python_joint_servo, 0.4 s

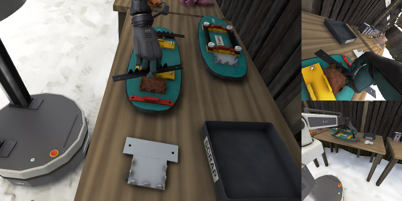R joints 8 86 104 -33 -68 65, 685 -177 952, -1 0 -100, 42 -91 -1, 17, tips 15 31 121, 24 63 123, 7 64 123, -8 28 64, -17 31 56. Torso joints 693. Base. Camera 684 -661 1338, 3 68 -73, 99 7 10
arm.servo_j([0.144, 1.501, 0.104, -0.573, -1.184, 1.127])
arm.gripper.move(0.017)
arm.move_thumb(0.015, 0.031, 0.121)
arm.move_index(0.024, 0.063, 0.123)
arm.move_middle(0.007, 0.064, 0.123)
arm.move_ring(-0.008, 0.028, 0.064)
arm.move_little(-0.017, 0.031, 0.056)
torso.move(0.693)
base.move(0.000, 0.000, 0.000)

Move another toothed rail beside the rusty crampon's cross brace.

arm.servo_j([0.205, 1.474, 0.180, -0.651, -1.398, 1.477])
arm.gripper.move(0.002)
arm.move_thumb(0.017, 0.054, 0.112)
arm.move_index(0.022, 0.050, 0.119)
arm.move_middle(0.006, 0.051, 0.117)
arm.move_ring(-0.009, 0.029, 0.063)
arm.move_little(-0.017, 0.031, 0.057)
